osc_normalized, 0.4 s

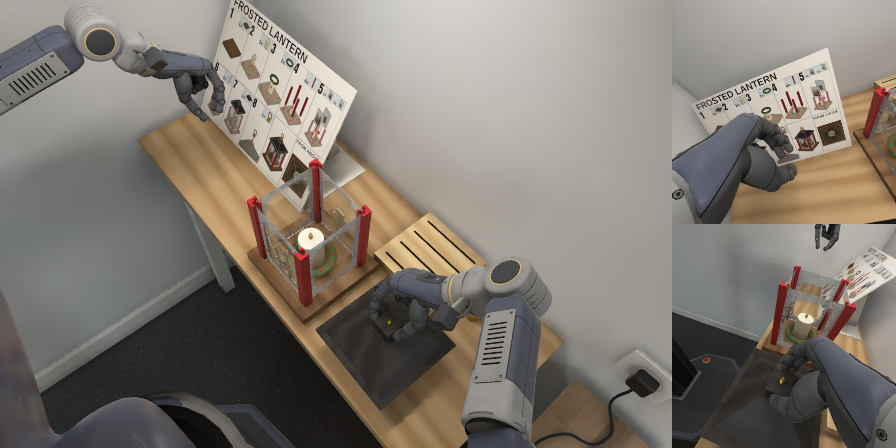R 435 -164 131, -42 8 -91, 17 99 1, 30, tips 15 24 124, 24 69 125, 6 69 125, -10 41 57, -22 41 52. L 497 329 244, 1 -26 -97, -100 -2 0, 16, tips 15 -31 125, 24 -62 125, 6 -62 125, -10 -40 66, -22 -39 59. Base. Camera 138 -306 900, 42 36 -83, 67 -74 1

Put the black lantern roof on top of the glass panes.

[0.017, 0.084, 0.616, 0.000, 0.000, 0.000, 0.69, 0.000, 0.000, 0.000, 0.000, 0.000, 0.000, 0.000, 0.000, 0.000, 0.000, 0.000, 0.000, 0.000, 0.000, 0.000, 0.000, 0.000, 0.000, 0.000, 0.000, 0.000, 0.68, 0.000, 0.000, 0.000, 0.000, 0.000, 0.000, 0.000, 0.000, 0.000, 0.000, 0.000, 0.000, 0.000, 0.000, 0.000, 0.000, 0.000, 0.000]
